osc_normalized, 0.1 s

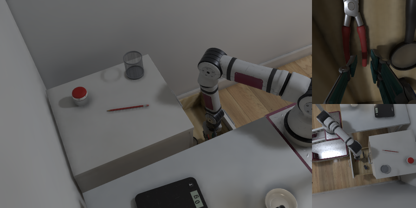R 559 -362 302, -4 -17 -98, 98 -21 0, 28. Camera 1142 553 1902, -20 -60 -77, -91 40 -7

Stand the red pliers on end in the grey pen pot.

[0.000, -0.002, -0.017, 0.000, 0.000, 0.000, 0.53]
